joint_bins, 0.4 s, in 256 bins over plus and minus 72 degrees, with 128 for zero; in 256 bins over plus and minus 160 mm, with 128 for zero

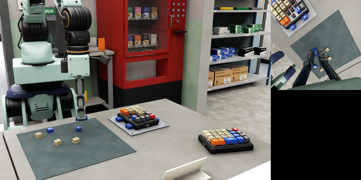R joints -1 35 11 99 -9 47 -62, 533 78 75, 0 0 -100, 98 -21 0, 15. Torso joints 371. Camera 1341 -91 385, -88 38 -28, 40 92 0

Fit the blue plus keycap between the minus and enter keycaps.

102 131 115 122 139 130 197 20 128
